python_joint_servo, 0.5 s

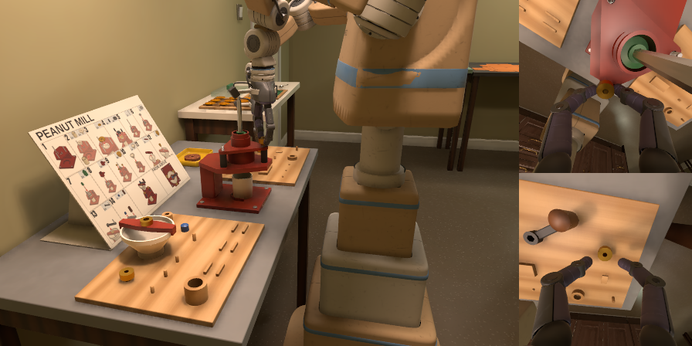R joints 94 40 -129 84 -54 5 -140, 409 -372 66, 0 0 -100, 10 -100 0, 38, tips 0 -28 146, 0 27 147. L joints 116 -13 -119 102 -51 17 -30, 298 13 185, 0 0 -100, 57 -82 0, 21, tips 0 19 146, 0 -19 146. Torso joints 522. Base. Camera 64 969 478, 23 -90 -37, -97 -24 -2
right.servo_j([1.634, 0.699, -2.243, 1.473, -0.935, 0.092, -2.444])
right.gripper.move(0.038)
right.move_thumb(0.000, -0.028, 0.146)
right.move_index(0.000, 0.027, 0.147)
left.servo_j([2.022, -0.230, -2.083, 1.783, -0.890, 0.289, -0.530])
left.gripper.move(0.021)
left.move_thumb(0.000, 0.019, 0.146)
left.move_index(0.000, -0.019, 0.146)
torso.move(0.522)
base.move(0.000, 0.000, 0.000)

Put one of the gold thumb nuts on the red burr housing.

right.servo_j([1.634, 0.698, -2.243, 1.472, -0.935, 0.092, -2.444])
right.gripper.move(0.039)
left.servo_j([1.923, -0.189, -1.971, 1.755, -1.056, 0.241, 0.227])
left.gripper.move(0.030)
left.move_thumb(0.000, 0.024, 0.146)
left.move_index(0.000, -0.023, 0.146)
